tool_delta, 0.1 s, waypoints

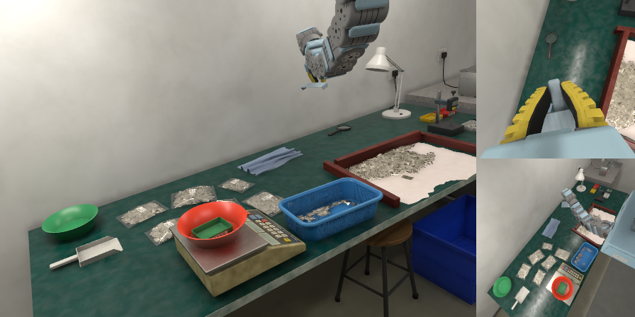R 356 387 1826, 27 87 42, 85 -1 -52, 18. Base. Camera 1503, -5 37 93, 99 13 0

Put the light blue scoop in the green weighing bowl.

R500500500500500500494 B384501502
